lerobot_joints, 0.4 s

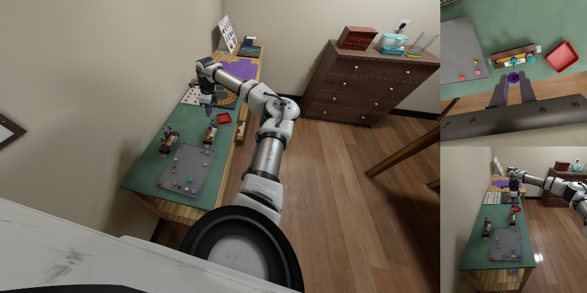R joints 15 95 -90 73 -85 92 -32, 816 228 174, 0 0 -100, 100 0 0, 20. Torso joints 637. Base. Camera 243 19 662, 60 16 -79, 25 -97 0
{"j1.pos": 14.8, "j2.pos": 94.6, "j3.pos": -90.1, "j4.pos": 72.8, "j5.pos": -85.4, "j6.pos": 91.6, "j7.pos": -31.8, "grip.pos": 19, "t1.pos": 637.3, "forward.pos": 0.0, "left.pos": 0.0, "turn_left.pos": 0.0}

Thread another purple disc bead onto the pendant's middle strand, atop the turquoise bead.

{"j1.pos": 15.1, "j2.pos": 94.0, "j3.pos": -90.5, "j4.pos": 73.3, "j5.pos": -86.1, "j6.pos": 90.6, "j7.pos": -31.5, "grip.pos": 15, "t1.pos": 637.2, "forward.pos": -0.1, "left.pos": 0.1, "turn_left.pos": 0.0}
